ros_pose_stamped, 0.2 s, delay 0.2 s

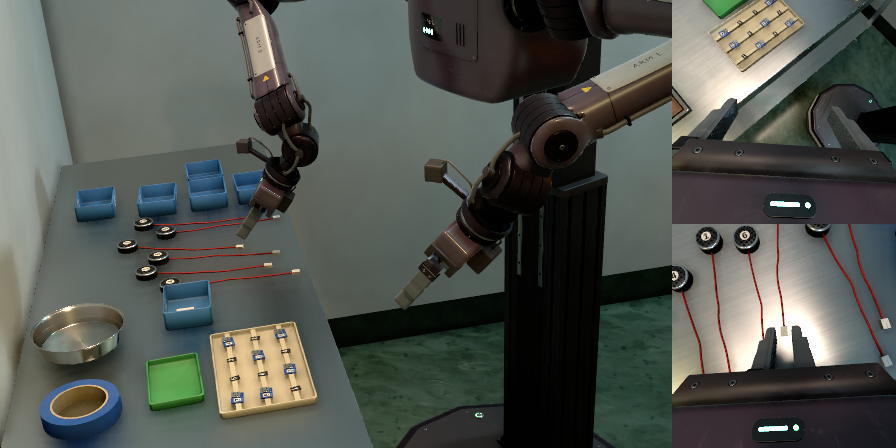R 401 -297 42, 48 -35 -81, -59 -81 0, 18. L 394 299 184, 26 -56 -79, -91 -42 1, 110. Base. Camera 1037 1222 792, -44 -80 -42, -86 51 -7
right_pose: {position: {x: 0.4010, y: -0.2966, z: 0.0421}, orientation: {x: 0.903, y: -0.297, z: 0.295, w: 0.096}}
right_gripper: {position: 0.0179}
left_pose: {position: {x: 0.3935, y: 0.2986, z: 0.1840}, orientation: {x: 0.797, y: -0.508, z: 0.274, w: 0.179}}
left_gripper: {position: 0.1100}
base: {forward: 0.0000, left: 0.0000, turn_left: 0.000}

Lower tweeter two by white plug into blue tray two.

right_pose: {position: {x: 0.4069, y: -0.2999, z: 0.0335}, orientation: {x: 0.903, y: -0.297, z: 0.295, w: 0.095}}
left_pose: {position: {x: 0.3935, y: 0.2987, z: 0.1840}, orientation: {x: 0.797, y: -0.508, z: 0.275, w: 0.179}}
